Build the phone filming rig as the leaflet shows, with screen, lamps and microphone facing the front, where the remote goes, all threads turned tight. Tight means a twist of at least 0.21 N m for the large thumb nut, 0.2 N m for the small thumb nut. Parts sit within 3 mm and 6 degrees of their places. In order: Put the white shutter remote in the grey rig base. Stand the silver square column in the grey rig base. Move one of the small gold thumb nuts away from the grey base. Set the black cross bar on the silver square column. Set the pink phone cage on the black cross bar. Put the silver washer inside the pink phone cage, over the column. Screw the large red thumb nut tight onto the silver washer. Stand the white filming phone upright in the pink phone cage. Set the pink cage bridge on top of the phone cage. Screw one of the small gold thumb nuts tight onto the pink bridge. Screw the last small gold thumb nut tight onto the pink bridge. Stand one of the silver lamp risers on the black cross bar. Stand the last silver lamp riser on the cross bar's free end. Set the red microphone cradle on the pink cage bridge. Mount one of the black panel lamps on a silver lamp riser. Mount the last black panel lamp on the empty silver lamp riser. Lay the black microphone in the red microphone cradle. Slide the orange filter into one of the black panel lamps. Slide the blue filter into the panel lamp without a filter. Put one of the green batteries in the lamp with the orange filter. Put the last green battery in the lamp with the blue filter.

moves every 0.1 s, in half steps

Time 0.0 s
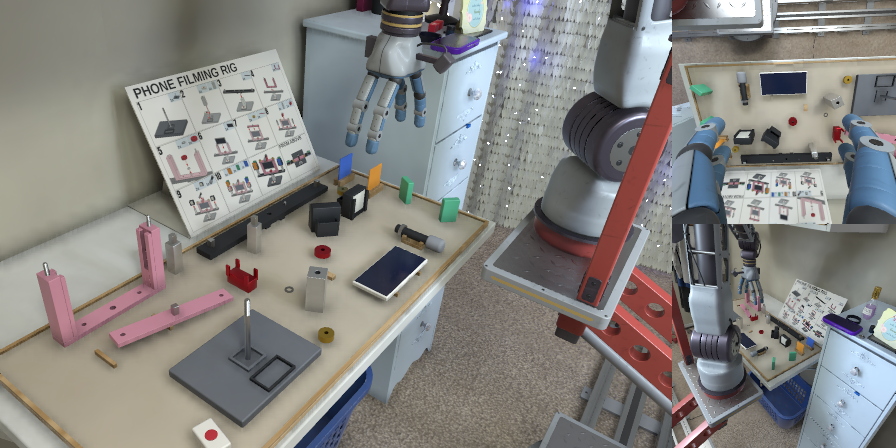C532 R522582456499600500442500419126t518426647i518574647m482574647r482426647e606477466

hold
B500500503
B500499510
B500498521
B500496533
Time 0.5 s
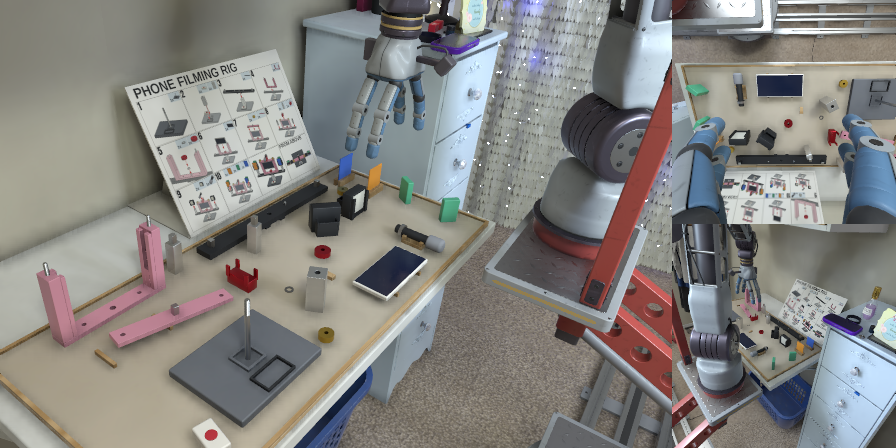C532 R521582451499600500445500417126t518426647i518574647m482574647r482426647e605477465

B500495544
B500494553
B499494561
B499493569
B499492576
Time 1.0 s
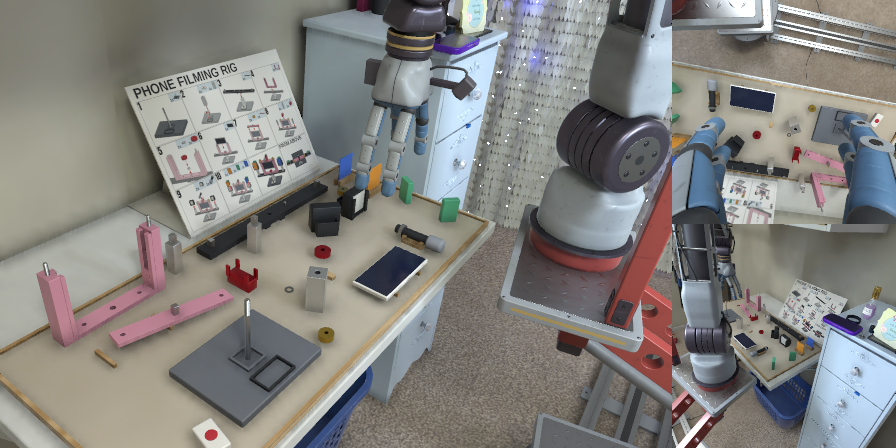C532 R521582421499600500463500407126t518426647i518574647m482574647r482426647e601477453

B498491581
B497490584
B497490586
B497491586
B496492585
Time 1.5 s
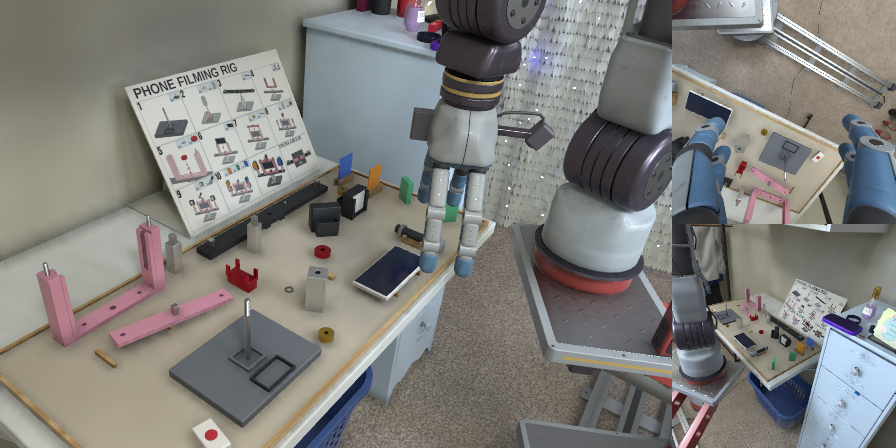C532 R532582384499600500489500401126t518426647i518574647m482574647r482426647e600477434

B495492583
B495492579
B495493574
B496494567
B496495559
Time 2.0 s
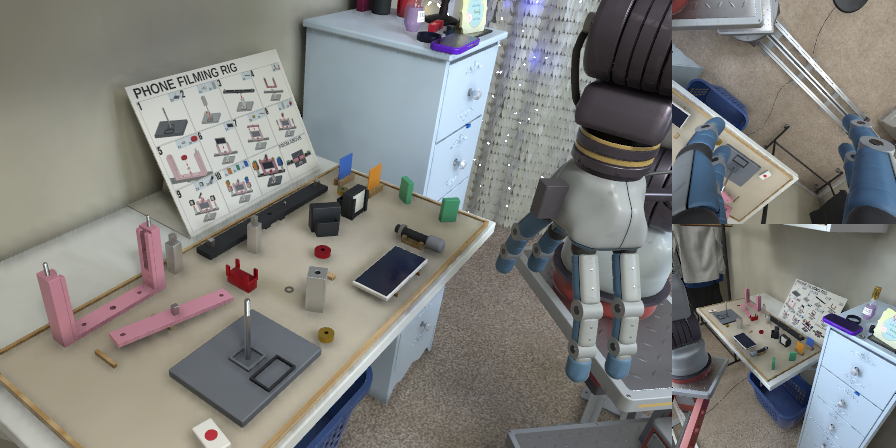C532 R555582347499600500518500402126t518426647i518574647m482574647r482426647e606477416

B496497550
B497498540
B498498529
B499498518
hold
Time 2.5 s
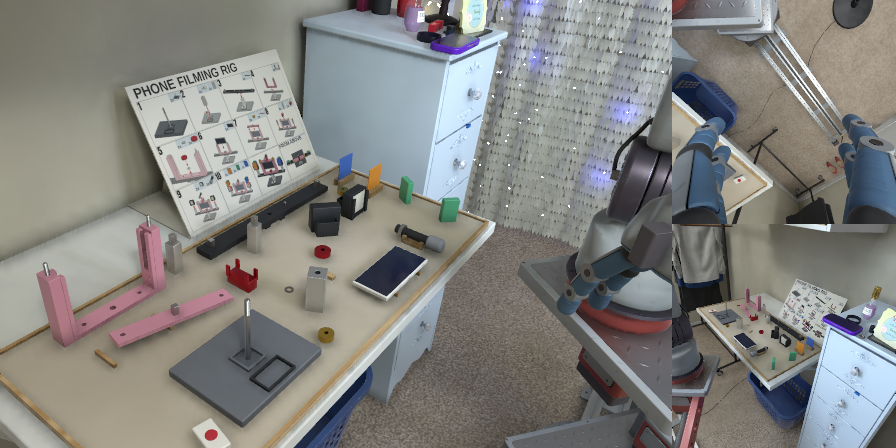C532 R567582335499600500529500404126t518426647i518574647m482574647r482426647e610477408

hold
hold
hold
hold
R488506503500510500500t500502500i500498500m500498500r500502500
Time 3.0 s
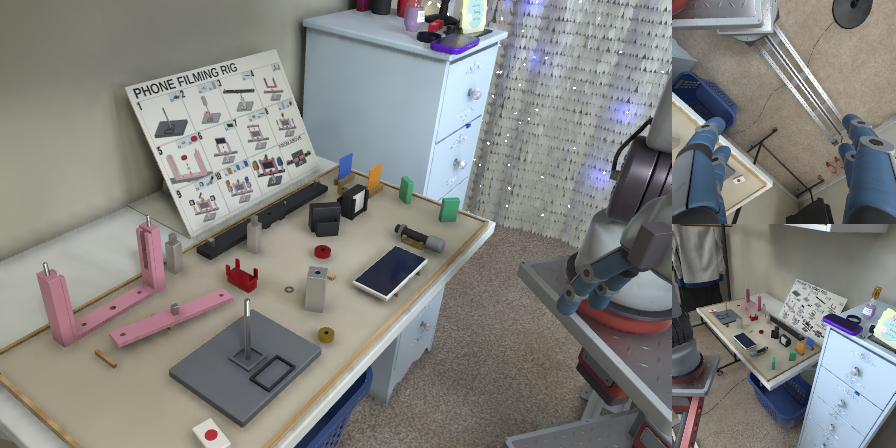C532 R567582335499600500529500404126t518426647i518574647m482574647r482426647e610477408

R473514506500520500500t500505500i500495500m500495500r500505500
R447528510500538500500t500508500i500492500m500492500r500508500
R425538514500556500500t500510500i500490500m500490500r500510500
R402550518500572500500t500510500i500490500m500490500r500510500
R394554520500580500500t500507500i500490500m500490500r500510500
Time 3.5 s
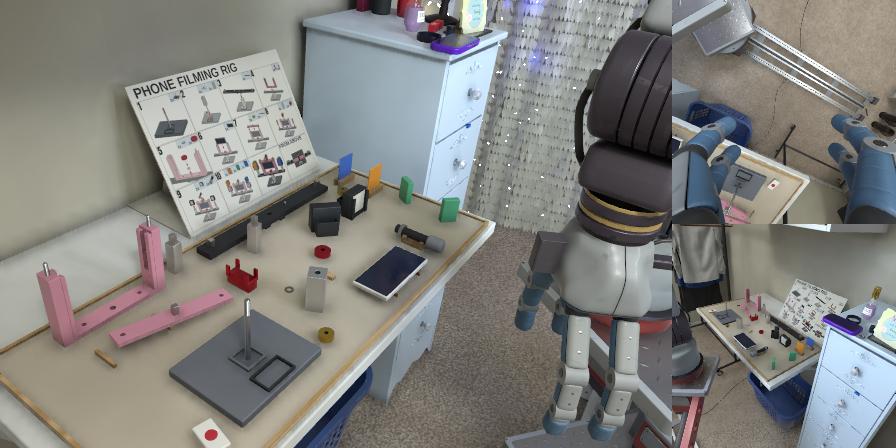C532 R552589338500600500491500400107t518439647i518561647m482561647r482439647e603478402

R388558521500584502500t500505500i500490500m500490500r500510500
R388558523500586502500t500505500i500489500m500489500r500511500
R386558523500586502500t500506500i500489500m500489500r500511500
R386558521500586502500t500507500i500489500m500489500r500511500
R386558521502584502500t500508500i500496500m500496500r500504500
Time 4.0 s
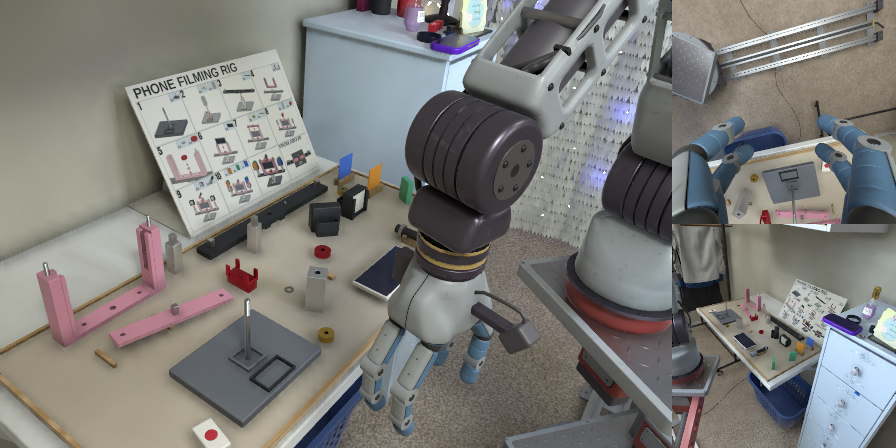C532 R521605344500600499421500438078t518450647i518544647m482544647r482456647e583485392

R386558521502584502500t500508500i500496500m500496500r500504500
R386558521500586502500t500504500i500500499m500500499r500500499
R388558521500586502500t500503500i500488499m500488499r500512499
R388558521500586502500t500499500i500499500m500499500r500501500
R386558521500584502500t500502499
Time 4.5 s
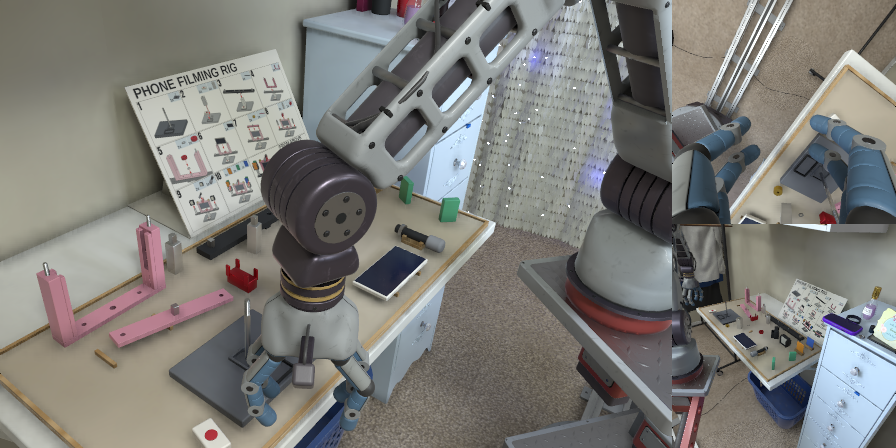C532 R493620350500600500400500508067t518455647i518538647m482538647r482462647e560498387

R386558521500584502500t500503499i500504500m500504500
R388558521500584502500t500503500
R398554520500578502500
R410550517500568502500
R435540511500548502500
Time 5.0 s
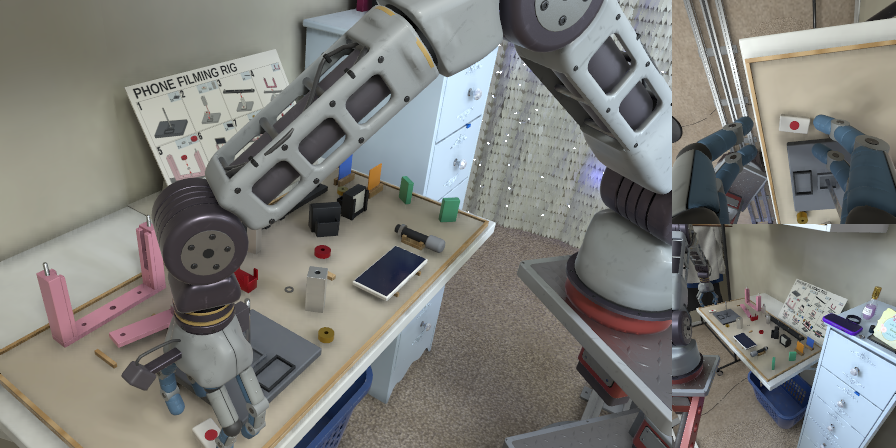C532 R467633355500600500427500568066t518459647i518541646m482541646r482459647e541516386

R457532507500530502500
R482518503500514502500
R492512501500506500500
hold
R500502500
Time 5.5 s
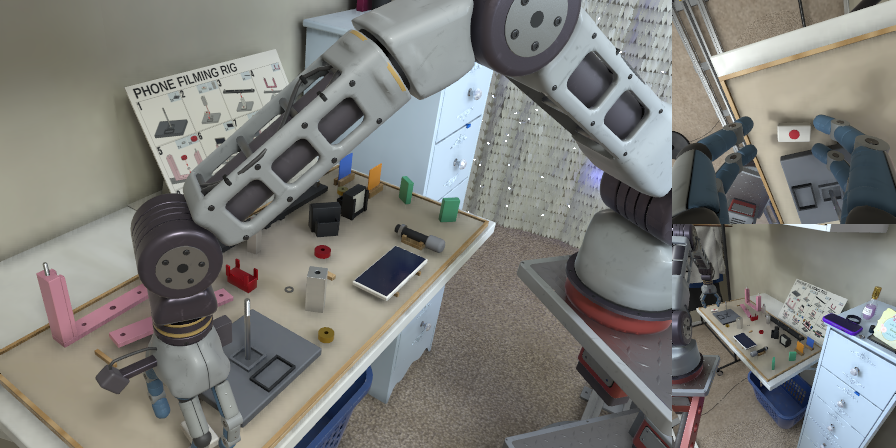C532 R463637355500600500434500575066t518459647i518541646m482541646r482459647e536522386

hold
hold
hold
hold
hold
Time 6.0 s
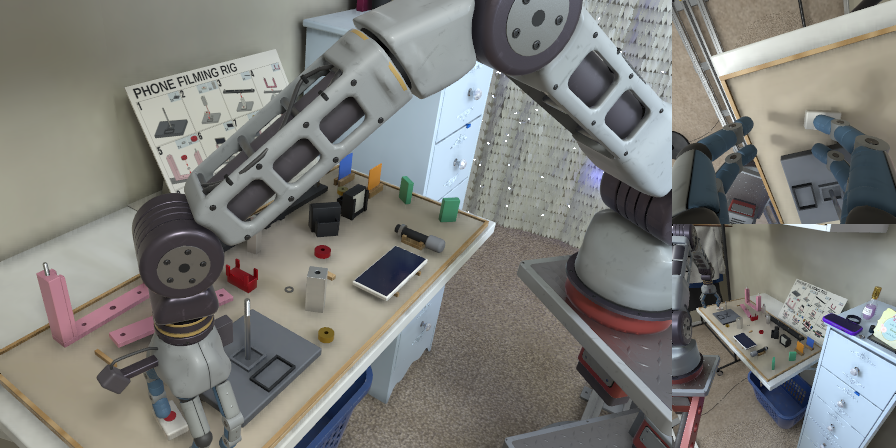C532 R463637355500600500434500575066t518459647i518541646m482541646r482459647e536522386

hold
R487498507500502500500
R471494514500504500500
R450492524500506500500
R440492529500508502500
R444498530500508502500
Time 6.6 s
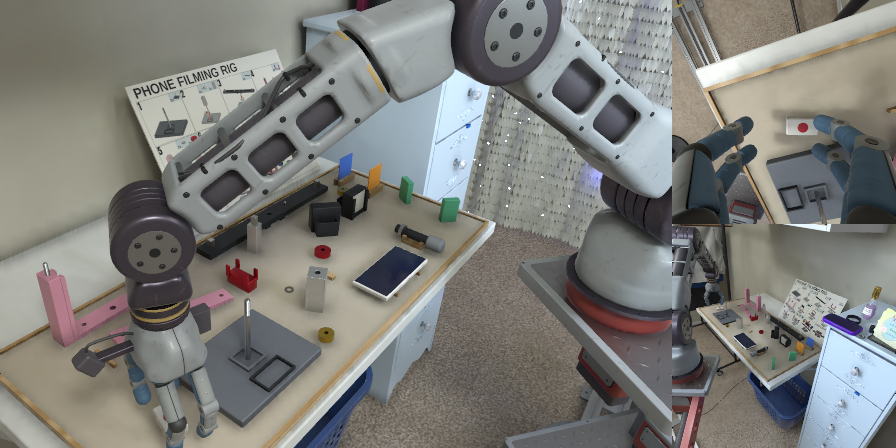C532 R455636360499600500437500577066t518459647i518541646m482541646r482459647e532526388

R458502521500506500500
R477506508
R492506503
R500504500
hold
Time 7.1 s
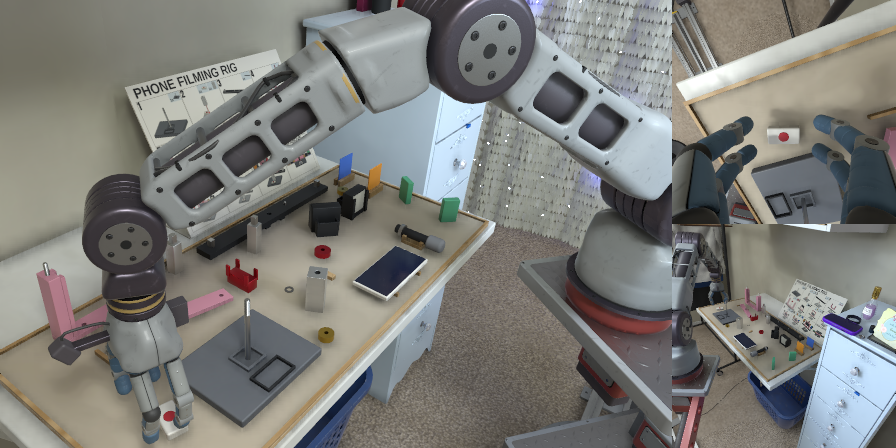C532 R449636362500600500439500579066t518459647i518541646m482541646r482459647e529531390

hold
hold
R500504500
R500510500
R500522500
R500528500
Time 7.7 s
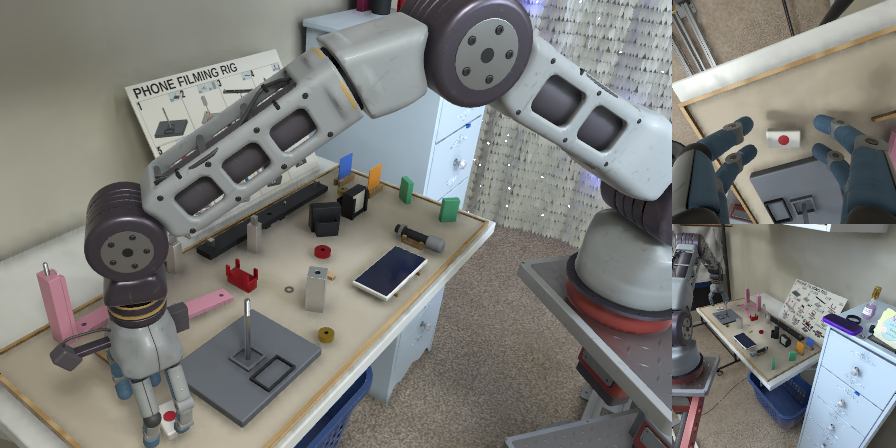C532 R449639362499600500439500579066t518459647i518541646m482541646r482459647e528532389

R500532500
R500530500
R500526500
R500516500
hold
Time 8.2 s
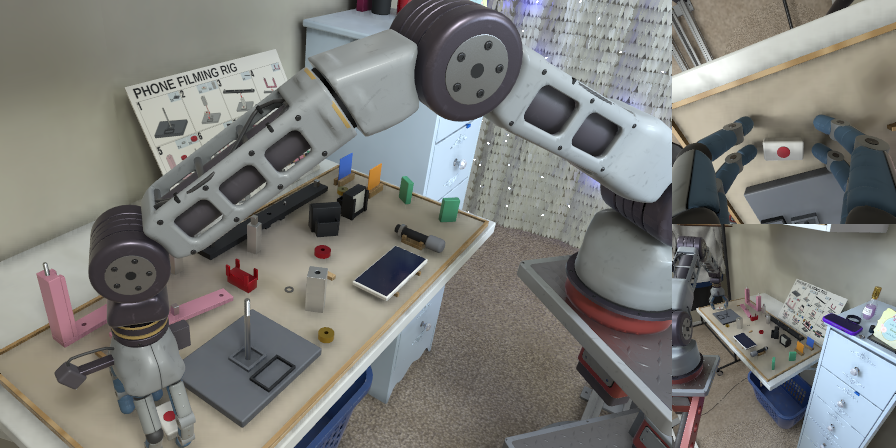C532 R449645362499600500439500579066t518459647i518541646m482541646r482459647e527535389

R500502500
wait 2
Rt500503500i500496500m500496500r500503500
Rt500507500i500493500m500493500r500507500
Rt500510500i500490500m500490500r500510500
Rt500511500i500489500m500489500r500511500
Rt500503499i500495499m500495499r500505499
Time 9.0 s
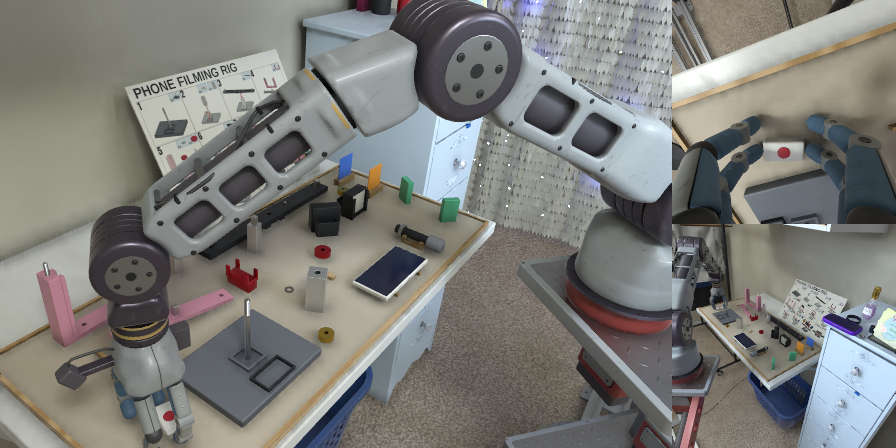C532 R449645362499600500439500579047t518469647i518532647m482532647r482468647e527535389

Rt500506498i500490498m500490498r500511498
Rt500510497i500485496m500483495r500518495
Rt500512497i500483495m500480494r500521494
Ri500489497m500480495
Rt500494503i500511504m500496501r500504501
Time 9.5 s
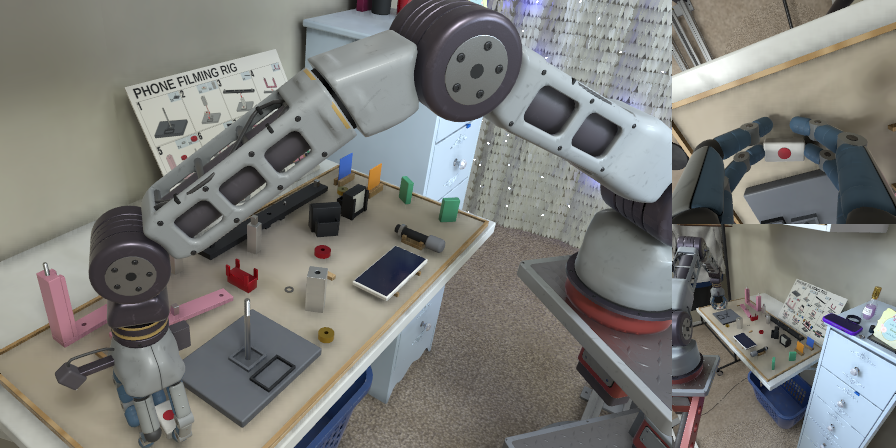C532 R449645362499600500439500579015t518482643i518513642m482530646r482470646e527535389

Ri500514505
Rm500494500r500505500
Rr500507499
Rt500499500m500492499
Rr500508499
Rm500491499r500509498
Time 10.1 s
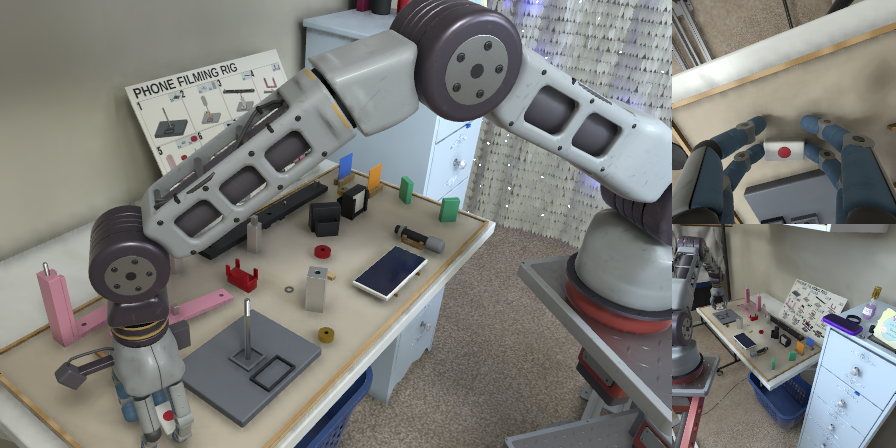C532 R449645362499600500439500579038t518473647i518527647m482531647r482469648e527535389

Rm500490499r500510498
hold
Rm500489498r500511498
Rm500488497r500512497
hold
Rm500487497r500513497
R500496500
R500492500m500486497r500514497
R504482502500496500500m500485496r500515496
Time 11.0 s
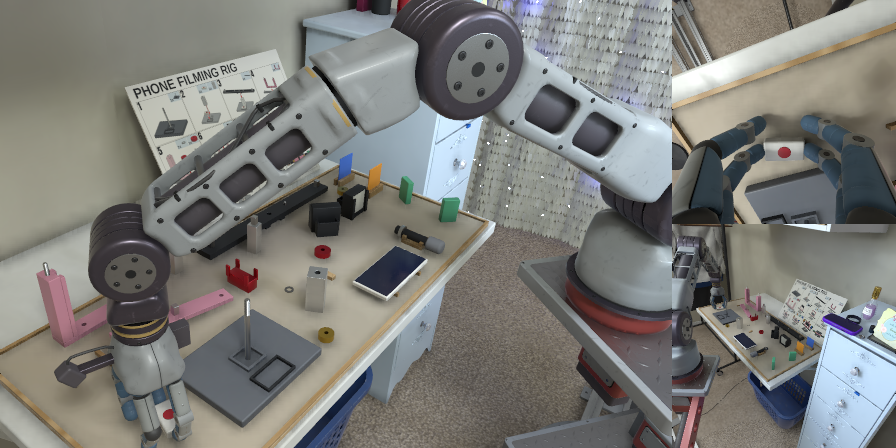C532 R449644362499600500439500579038t518473647i518527647m482530647r482469647e527535389

R510476505500488500500
R519470510500474500500m500484496r500516496
R527472514500460500500r500517496
R539476519500444500500m500483496r500517495
R548484524500432500500m500482495r500518495
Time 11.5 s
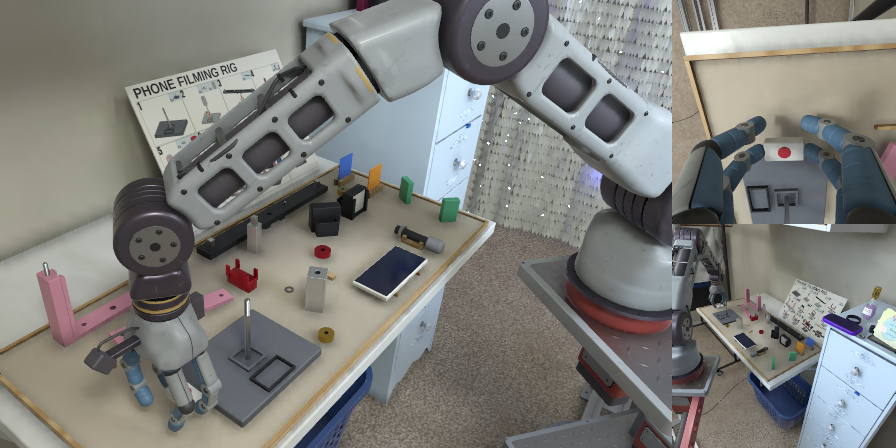C532 R455638365499600500420499560038t518473647i518527647m482530647r482470647e531526391

R556490528500422498500
R558494531500418498500m500481495r500519495
R560498531500416498500
R562498531500414500500m500480494r500520494
R562498531500414498500r500521494
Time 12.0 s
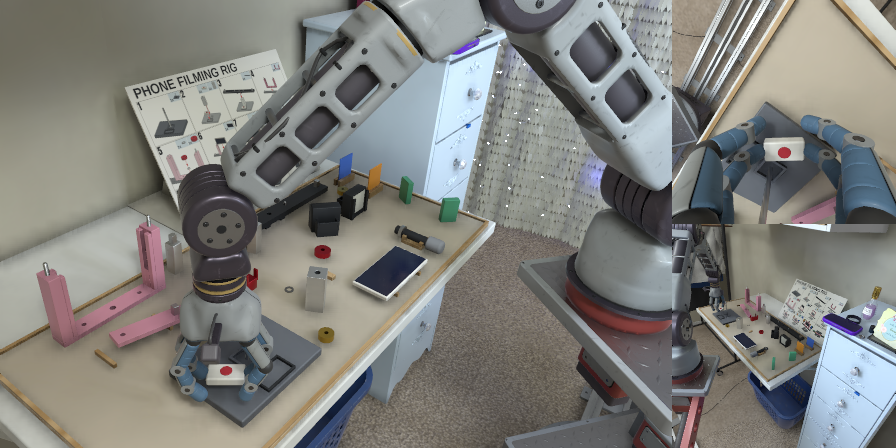C532 R471637373500600500401499485038t518473647i518527647m482530647r482470647e539514395

R560496531500414498500m500479494
R558498531500418498500r500522494
R554500528498422500500m500478494
R546504524498434498500m500477493r500523493
R537506519500446498500
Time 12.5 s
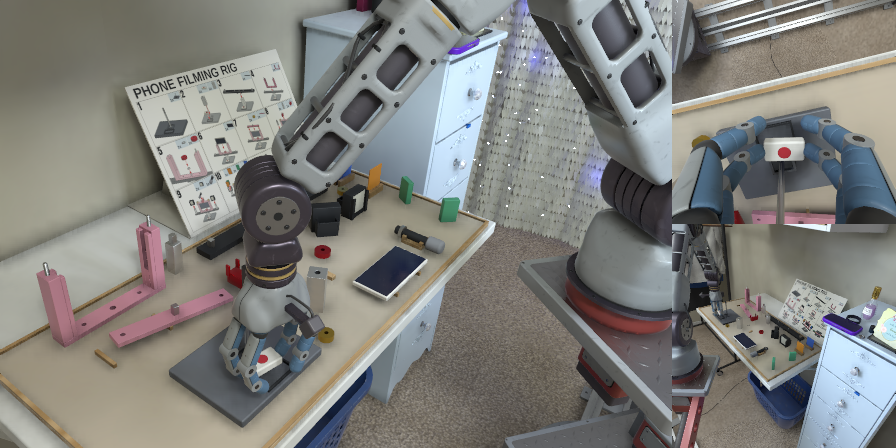C532 R484637380501600499430500428038t518473647i518527647m482530647r482470647e546506399

R525508512500462500500m500476493r500524493
R517508507500476500500
R508506505500488500500m500475492r500525492
R504504502
Rr500526492
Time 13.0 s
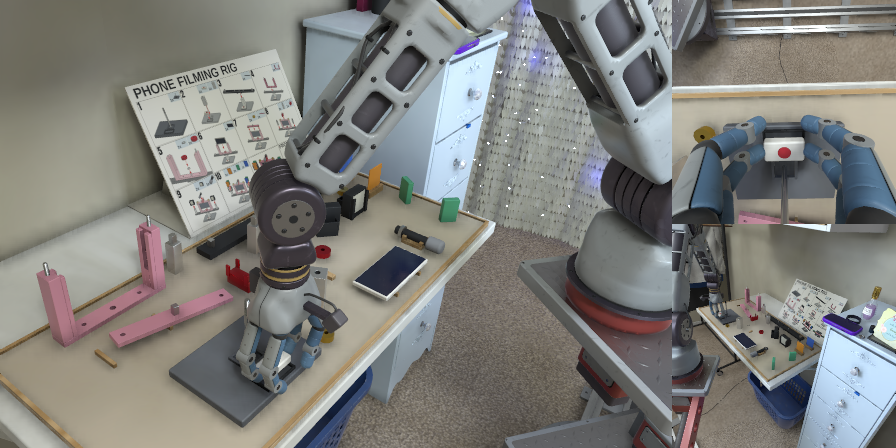C532 R487639382500600500443500418038t518473647i518527647m482530647r482470647e547505399

Rm500474492
Rr500527492
Rm500473491r500527491
Rr500528491
R500502500m500472491
R500504500r500529491
R500506500m500471490r500529490
R502508500r500530490
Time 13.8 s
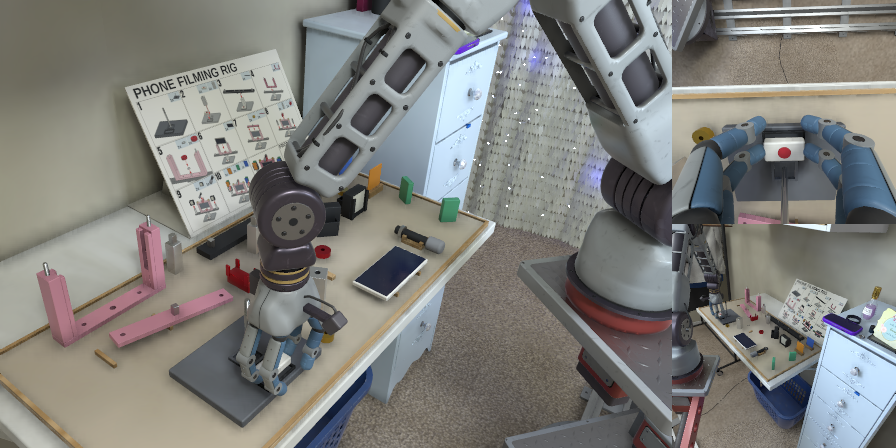C532 R487640382501600500442500418038t518473647i518527647m482530647r482470647e546505399

Rm500470490
Rr500531490
Rm500469489r500531489
Rr500532489
Rm500468489
hold
Rm500467488r500533488
R500502500
R500504500r500534488
R500506502m500466487
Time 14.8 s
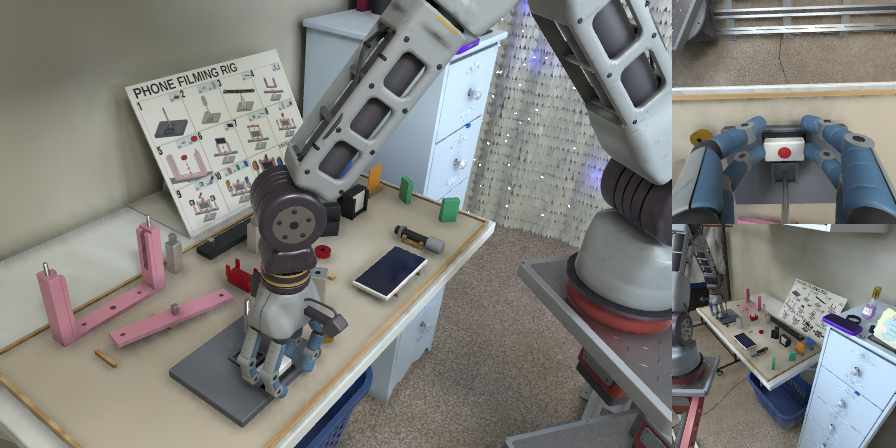C532 R488641382501600500442500418038t518473647i518527647m482530647r482470647e546506399

R500506502r500534487
R500506500m500465487r500535487
hold
Rm500464486
Rr500536486
hold
Rm500463485r500537486
Rt500496500i500504500m500467487r500533487
Rt500493500i500508500m500470488r500530489
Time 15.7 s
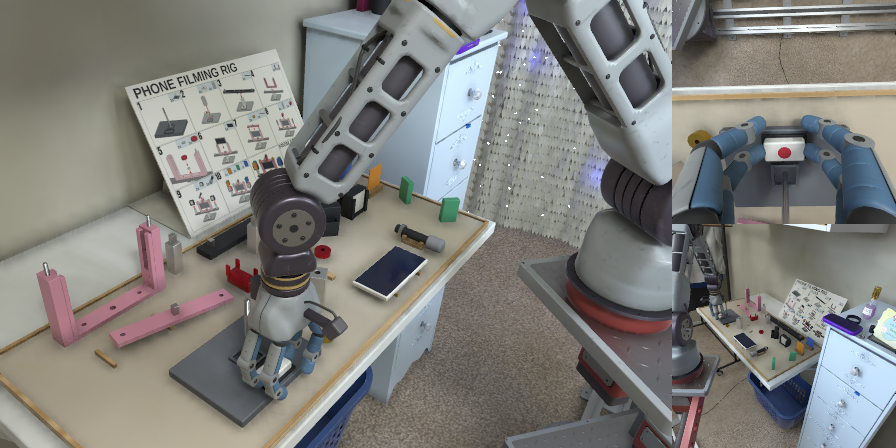C532 R488642382501600500442500418038t518473647i518527647m482530647r482470647e545506399

Rt500490500i500510500m500474490r500525490
Rt500492500i500509500m500477491r500523491
Rt500495500m500479492r500521492
Rm500480493r500520493
Rm500482494r500518494
Rm500483495r500517495
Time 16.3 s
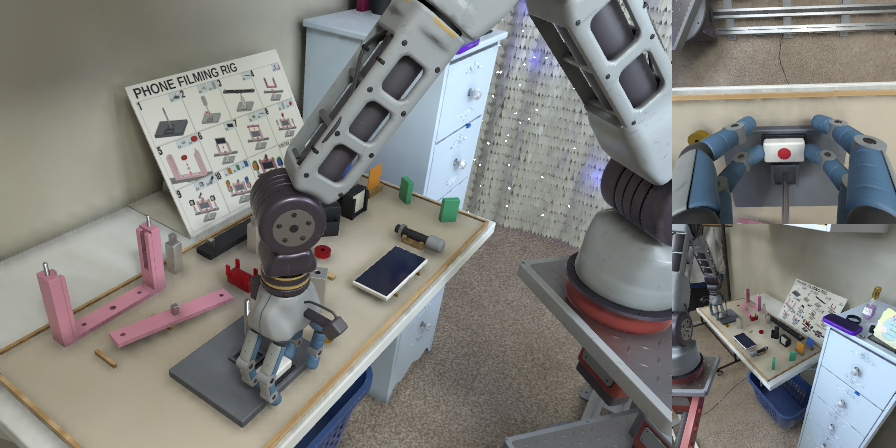C532 R488642382501600500442500418061t518461647i518539647m482530645r482469645e545506399

Rm500485495r500515495
Rm500487496r500514496
Rm500488497r500512497
Rm500490498r500511498
Rm500491498r500509498
Rm500493499r500508499
Rm500494499r500506499
Rm500495500r500505500
Rm500497500r500503500
Rm500498500r500502500
Rm500499500r500501500
Rm500501500r500499500
Rm500502501r500498501
Rm500503501r500497501
Rm500505501r500495501
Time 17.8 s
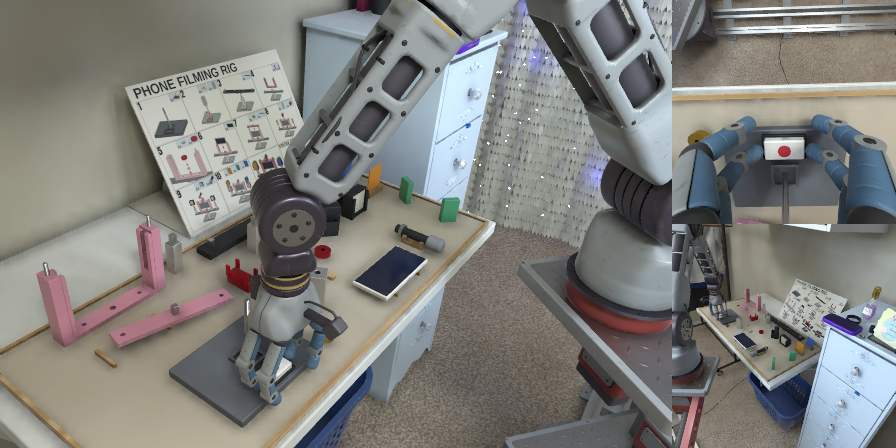C532 R488642382501600500442500418061t518461647i518539647m482534646r482466647e545506399

Rm500505500r500495500
hold
hold
hold
R500494500
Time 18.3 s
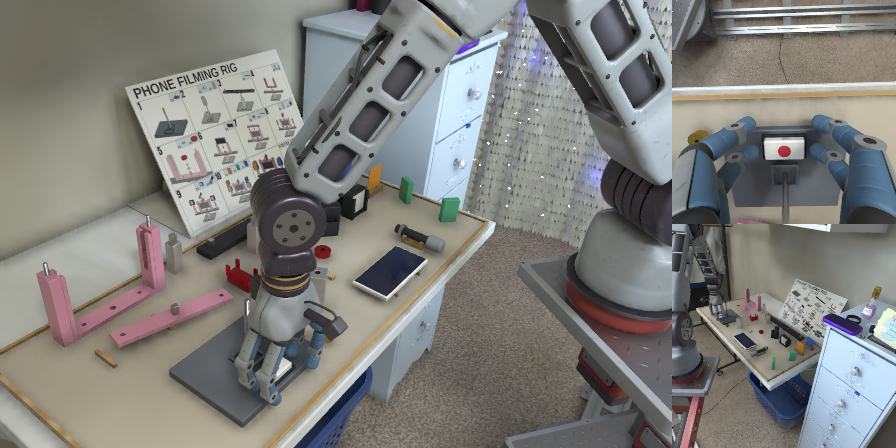C532 R488642382501600500442500418061t518461647i518539647m482539647r482461647e545506399

R500488502
R501472508
R503456516500502502500
R506434529500506502500
R509422539500508500500
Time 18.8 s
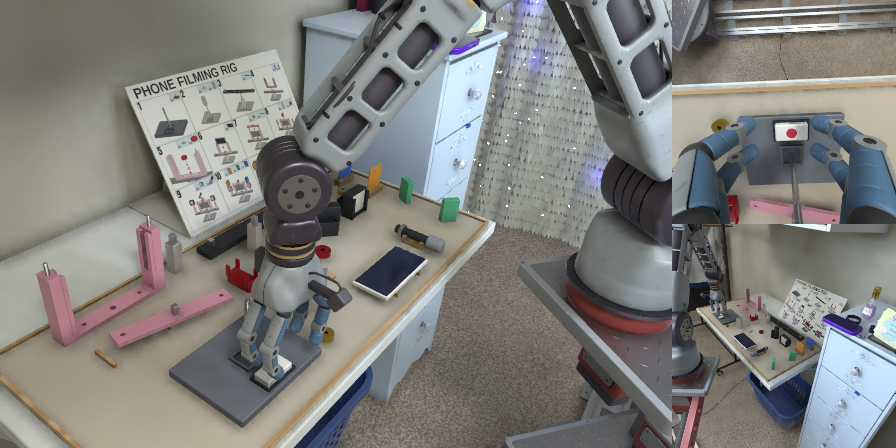C532 R488631386499600500440499420062t518461647i518539647m482539647r482461647e551501402

R512420555500510500500
R515430569500512500500
R519452588500516498500
R521478596500518498500
R522504604502520500500
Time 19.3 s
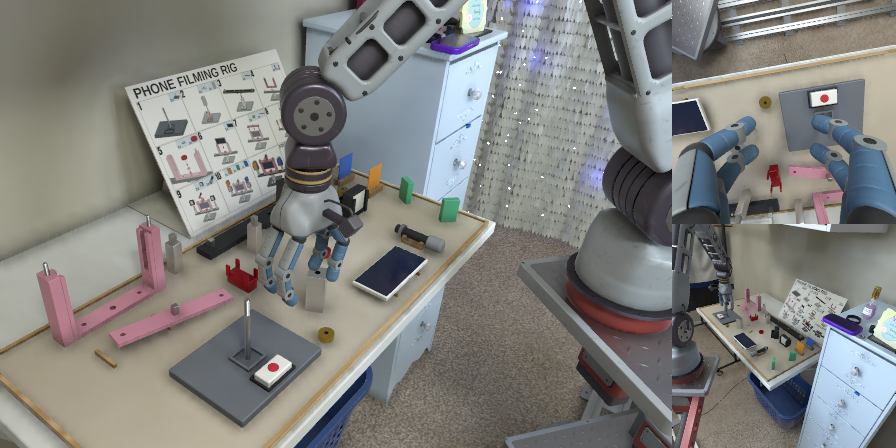C532 R493618406500600499431499428062t518461647i518539647m482539647r482461647e561492413

R522522602502520500500
R521532592502516500500
R516532573502512500500
R512526551502510500500
R507520533
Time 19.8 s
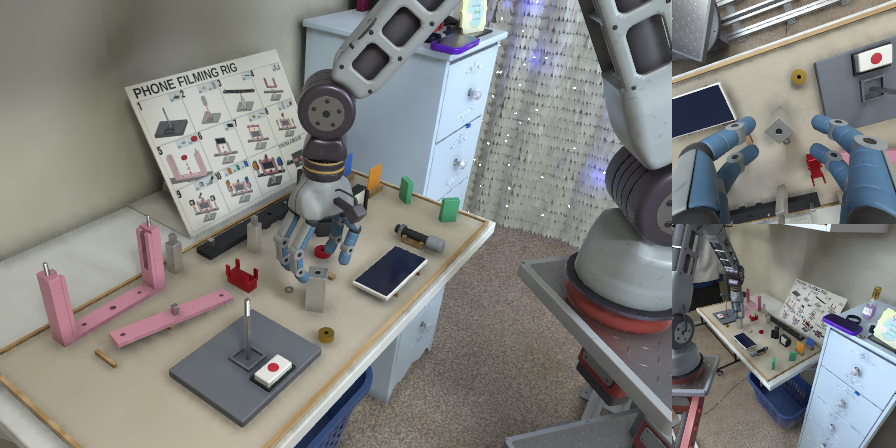C532 R497625425499600500422499437062t518461647i518539647m482539647r482461647e561492422

R503514516
R502508506
hold
R500500500500502500500
hold
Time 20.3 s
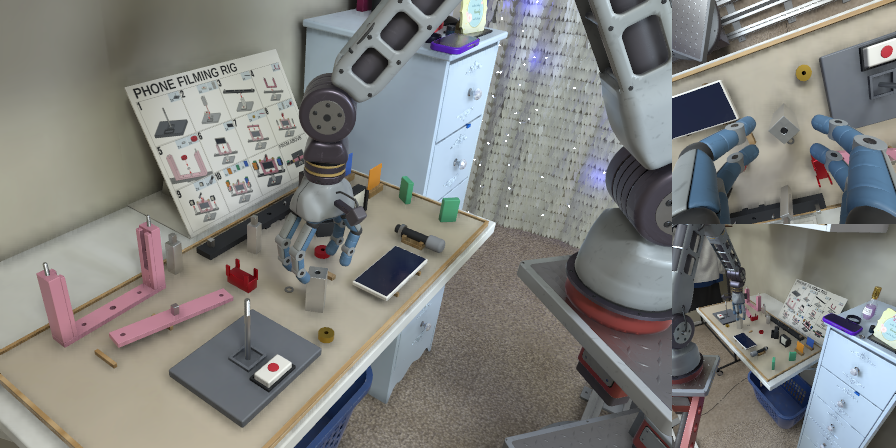C532 R497627426499600500422500438062t518461647i518539647m482539647r482461647e560493423

hold
hold
R500506500t500504500i500496500m500497500r500504500
R500514500t500507500i500493500m500493500r500507500
R498526500t500510500i500490500m500490500r500510500
R498534500i500489500m500489500r500511500
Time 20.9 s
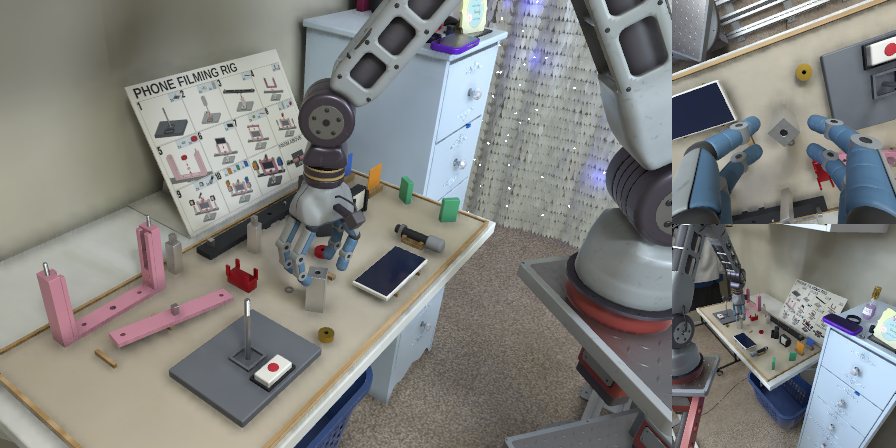C532 R497629426499600500422500438049t518468647i518533647m482533647r482467647e558494423

R500530500t500504499i500494499m500494499r500506499
R500520500t500501500i500499500m500499500r500501500
R500510500t500503500i500498500m500498500r500502500
Rt500503499i500495499m500495499r500505499
Rt500509498i500487497m500487497r500513497
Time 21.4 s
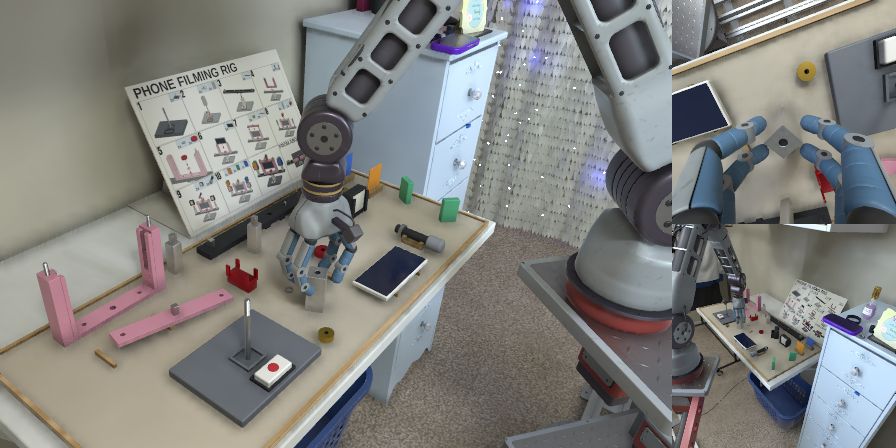C532 R497634426500600500422500438035t518474646i518525646m482526646r482475646e554496423

Rt500500501i500500501m500500501r500500501
Rt500499501i500503501r500496501
Rt500500501i500501501m500501501r500499501
Rt500505500i500496500m500495500r500504500
hold
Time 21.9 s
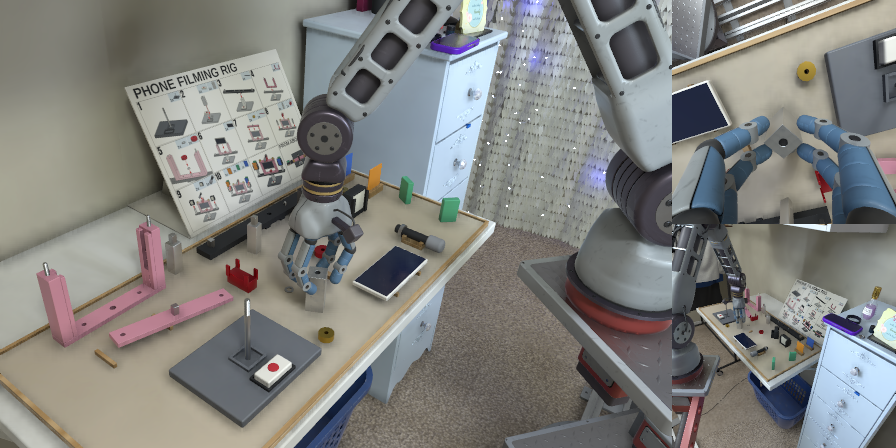C532 R497634426499600500422500438027t518478647i518521646m482522646r482479646e555496423

Rt500505500i500496500m500495500r500504500
Rt500505500i500496500m500495500r500504500
Rt500505500i500496500m500495500r500504500
Rt500505500i500496500m500495500r500504500
Rt500505500i500496500m500495500r500504500
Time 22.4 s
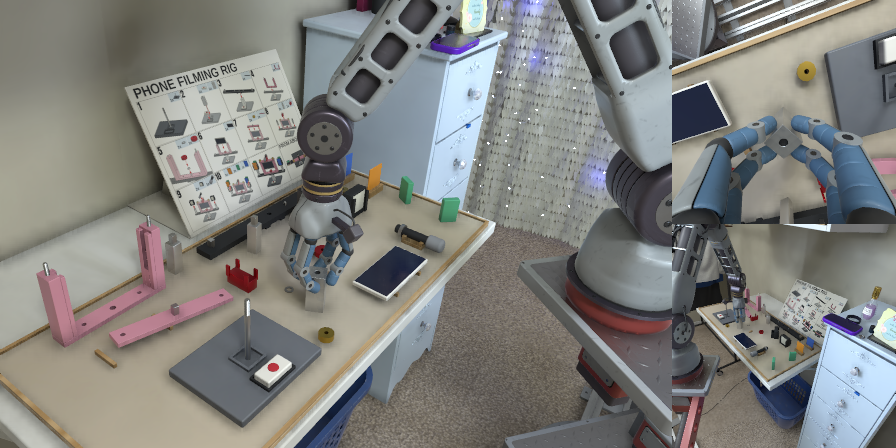C532 R497634426499600500422500438014t518486647i518515646m482514647r482485646e555496423

Rt500499500i500496500m500495500r500504500
Ri500496500m500498500r500504500
Ri500501500m500501500r500505500
Rt500512496i500489495m500487494r500512495
Rt500522491i500474486m500473485r500526486
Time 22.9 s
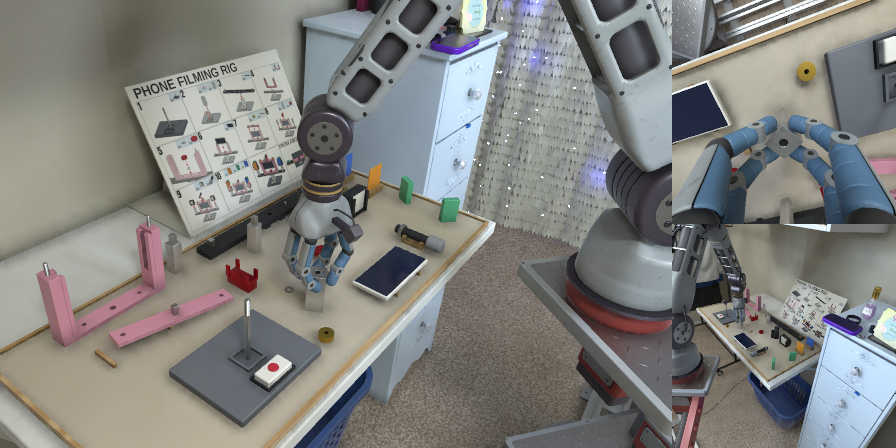C532 R497634426499600500422500438012t518485647i518513647m482512647r482489647e555496423

Rt500521490i500472485m500471484r500526484
Rt499517491i500474486m500475486r500524486
Rt499517491i500474485m500475486r500524486
Ri500473485r500525486
Rt499518490i500472484m500474485r500525485
Rr500526485
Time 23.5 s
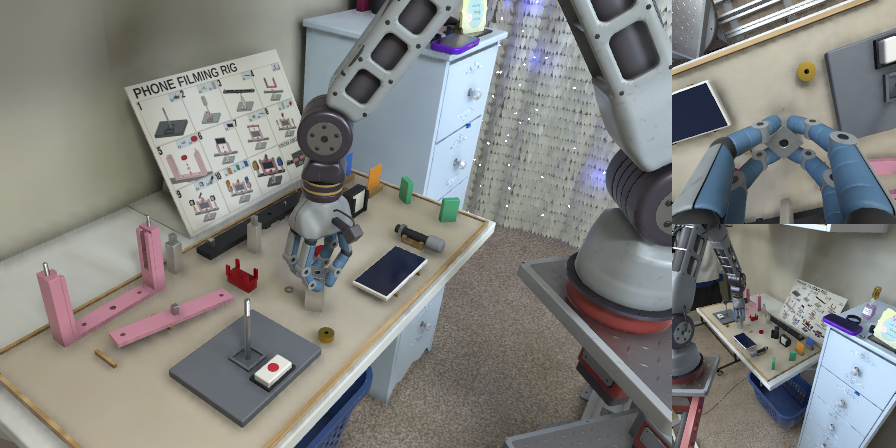C532 R497634426499600500422500438005t519490646i518511645m482508645r482491645e554496423

Rt499519490i500471483m500472484r500527484
Ri500470483m500472483
Rt498520490i500469482m500471483r500528483
Rt498520489i500469481m500471482r500529482
Rm500470482
Rt499521488i500468480m500469481r500530481
Rt499522488
Rt498522487i501467479m501468480r501531480
R500496500t498523487i501466478m501468479r501532479
R500492500i501466478m501467479r501532479
R498478496500502500500
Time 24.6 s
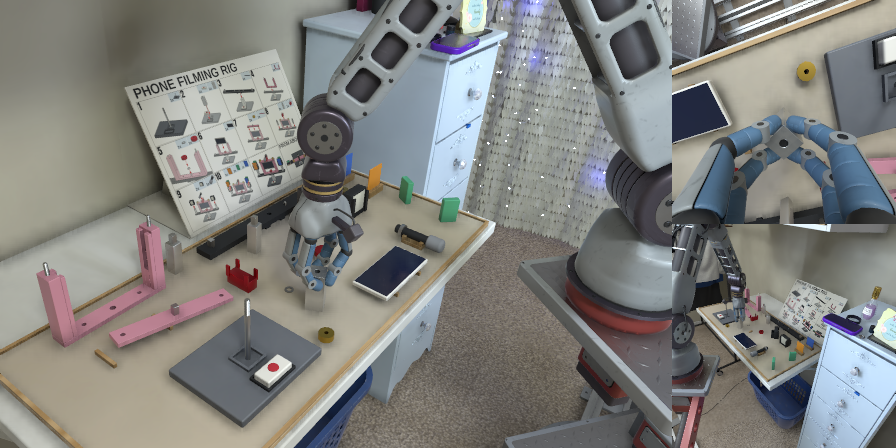C532 R497633426499600500422500438004t520491645i518510645m482508645r482491645e555496423

R493462487500504500500
R484444475500510500500
R471432458500518500500
R460424441498524500500
R450422426498530500500
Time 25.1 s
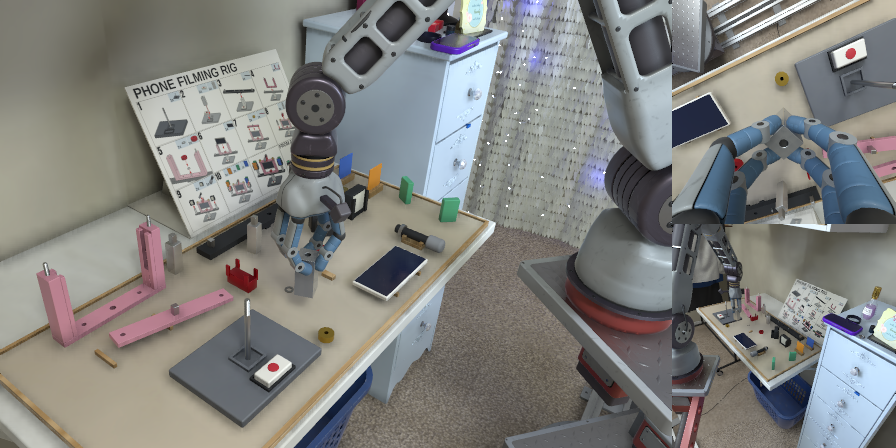C532 R492620418499600500415499447004t520491645i518510645m482508645r482491645e561492419

R444424417498534500500
R443426411498534500500
R444436415498532500500
R450450424500530500500i501466478m501467479r501532479
R459470441500526500500i501465478m501467479r501532479
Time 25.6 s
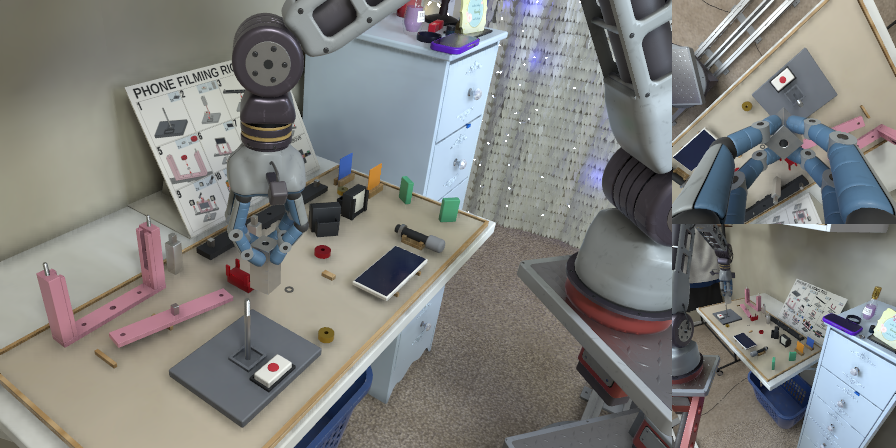C532 R478603398499600499404499473004t520491645i518510645m482508645r482491645e560493411

R471488458498518500500i501465478m501467479r501532480
R484500475498510500500i501466478m501467479r501532480
R493504489i501466478m501467479r501532480
R498504498i501466478m501467479r501532480
Ri501466478m501467479r501532480
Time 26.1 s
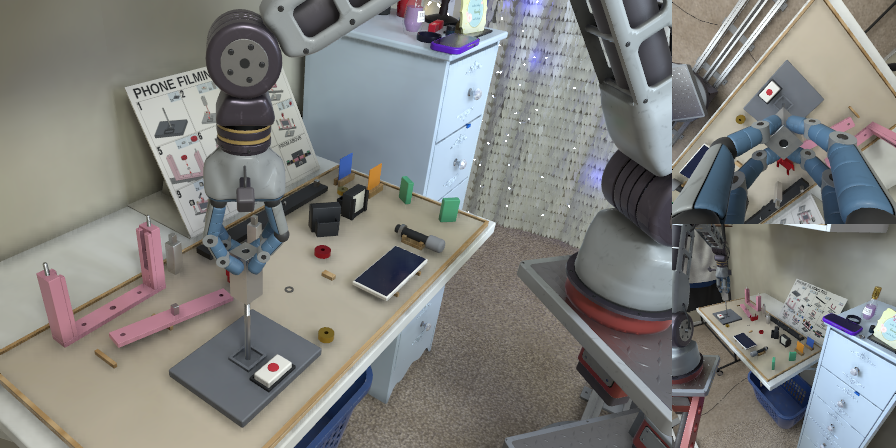C532 R474602391499600499402499482004t520491645i518510645m482508645r482491645e557496408

Ri501466478m502467479r502532480
Ri502466478m502467479r502532480
Ri502466478m502467479r502532480
R500500500i502466478m502467479r502532480
R500502500i502466477m502467478r502532479
R500506500500498500500i502466477m502467478r502532479
R500510500i502466478m502468479r502532480
R502514500502498502500t497523487i502466478m502468479r502532480
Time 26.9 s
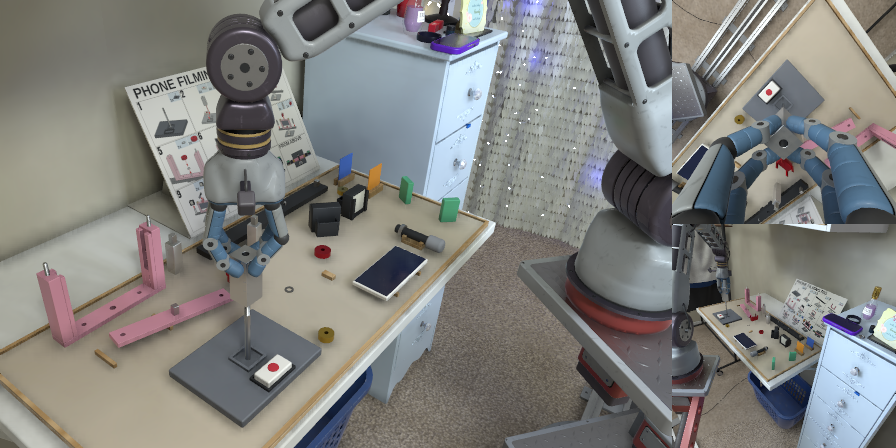C532 R474603391499600499402499481004t520491645i518510645m482508645r482491645e556496408

R502518500i502466478m502467479r502532480
R500518500i502466478m502467479r502532480
R498518500i502466478m502467479r502532480
R500518500i502466478m502467479r502532480
R500516500i502466478m502467479r502532480
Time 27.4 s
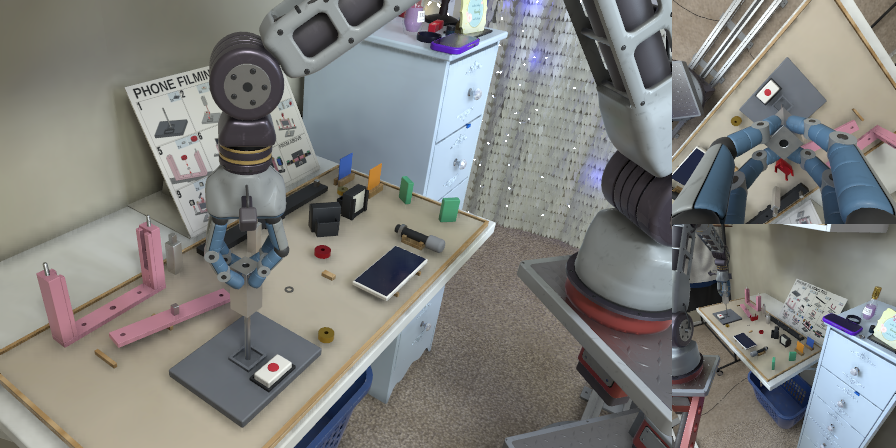C532 R474608391498600499402498480004t519490645i518510645m482508645r482491645e555497407

R500514500i502466478m502467479r502532480
R500512500i502466478m502467479r502532480
R500510500i502466478m502467479r502532480
R500506500i502466478m502467479r502532480
R500506500i502465478m502467479r502532480
